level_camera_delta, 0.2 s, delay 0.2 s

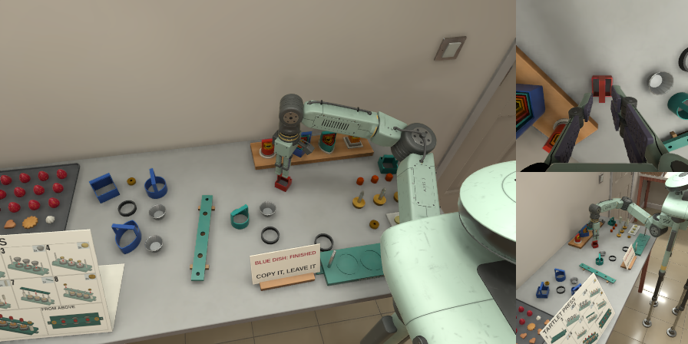R 102 873 769, 0 100 0, -51 0 -86, 30. Base. Camera 969, 1 76 65, 100 -1 0

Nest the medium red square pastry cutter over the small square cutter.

R500507500500501500492 B500500500
